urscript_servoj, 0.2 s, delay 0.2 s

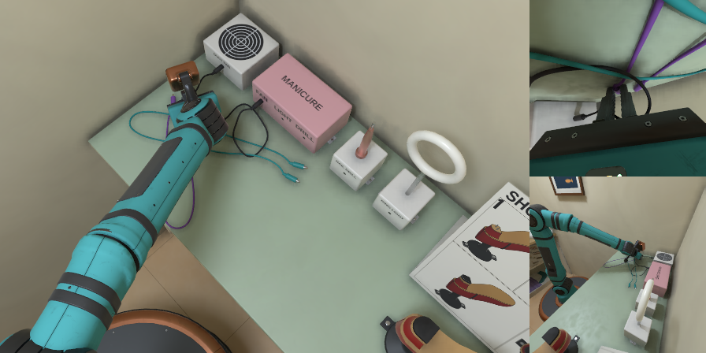R joints -53 3 114 53 34 -76, 416 630 866, -1 73 -68, -100 -1 0, 11. Camera 369 -20 1844, 14 37 -92, 93 -36 0
servoj([-0.9175, 0.0535, 1.9938, 0.9274, 0.6003, -1.3221])
rq_move(229)

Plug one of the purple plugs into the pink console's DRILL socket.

servoj([-0.8935, -0.0136, 2.0346, 0.8492, 0.5464, -1.1719])
rq_move(255)
